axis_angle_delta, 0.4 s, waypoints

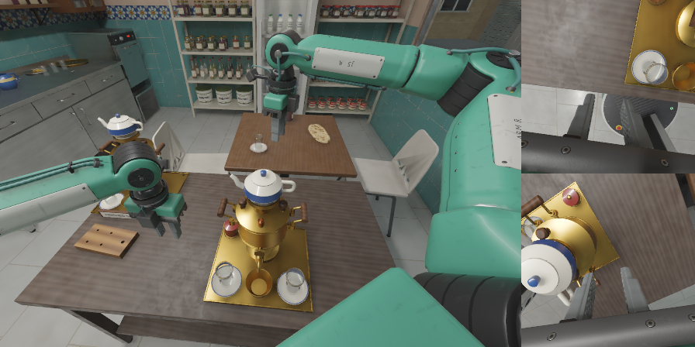R 573 -328 1136, 0 1 -100, 61 -79 -1, 32. L 501 21 991, 0 1 -100, -58 -82 -1, 33. Base. Head -27 40. Camera 131 -41 1434, 68 -35 -65, -46 -89 0

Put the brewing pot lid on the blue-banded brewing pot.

right position: 7.6 -8.7 -2.6; rotation: -0.03 -0.01 -1.00 18.3
left position: 0.0 0.0 0.0
base: 0.0 0.0 0.0
